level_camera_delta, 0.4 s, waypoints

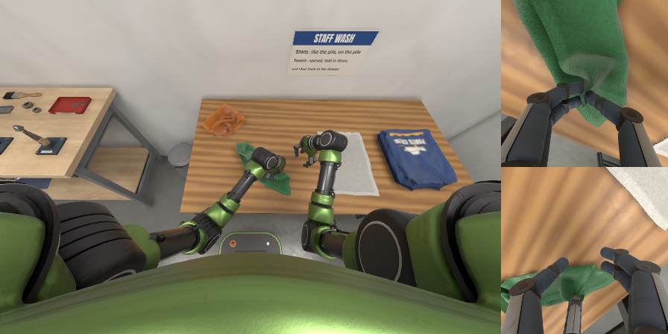R 257 729 415, 0 100 0, 62 0 -78, 47, tips 0 -32 146, 12 32 147, -12 32 146. L 113 785 351, -1 100 -1, 90 1 43, 0, tips 0 7 142, 12 -10 145, -12 -10 144. Base. Head 0 63. Camera 1663, 0 89 45, 100 0 0

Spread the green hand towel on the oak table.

R507509457500518500499t500500500i500500500m500500500 L494487525500500500501t500484492i500514494m500514494 B500500500
